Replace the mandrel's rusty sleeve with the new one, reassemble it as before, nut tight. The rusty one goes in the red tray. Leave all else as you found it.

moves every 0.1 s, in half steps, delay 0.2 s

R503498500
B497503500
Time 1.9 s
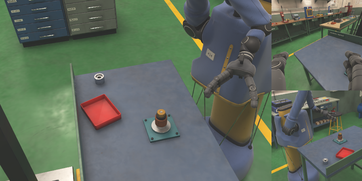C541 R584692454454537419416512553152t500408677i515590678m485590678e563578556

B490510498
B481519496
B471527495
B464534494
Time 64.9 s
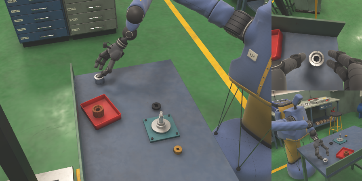C541 R442734563435574483474500597059t500458676i515540678m485540678e523657681

hold
R501508499t500498501i500502500m500503500
R501528499
R500540497t500498500
R497538497e487542505
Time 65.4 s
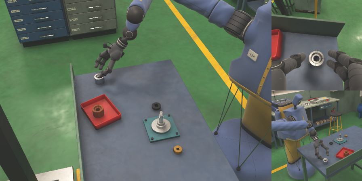C541 R442736563435574483474500597061t500457677i515541678m485541678e523659681

R494532497e487544505
R493528499
R497516497
hold
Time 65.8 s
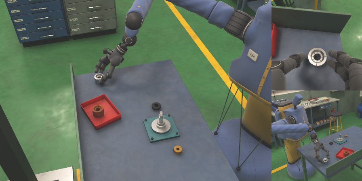C541 R440744562435574483474500597063t500456677i515542678m485542678e520665680

R503498500
hold
hold
Rt500505500i500495500m500495500
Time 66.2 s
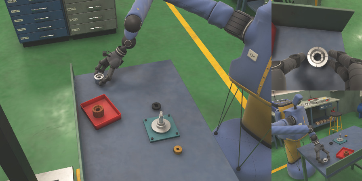C541 R440746562435574483474500597063t500456677i515542678m485542678e520665680

hold
Rt500505500i500495500m500495500
Rt500505500i500494500m500495500
Rt500505500i500494500m500495500
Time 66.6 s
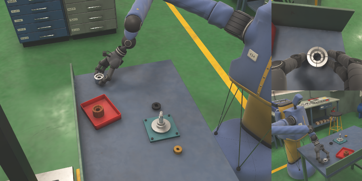C541 R440746562435574483474500597055t500460677i515538678m485538678e520665680

Rt500505500i500499500m500495500
Rt500505499i500495499m500496499
Rt500517495i500486496m500487496
Rt500528490i500477493m500478493
Rt500531488i500475492m500476492
R504482498t500531489i500475493m500475493
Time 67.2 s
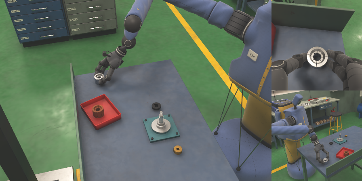C541 R440747562435574483474500597047t500465676i515534678m485534678e520665680

R504458498
R503426497
R506396497e511468502
R514386488500498500500e511458494
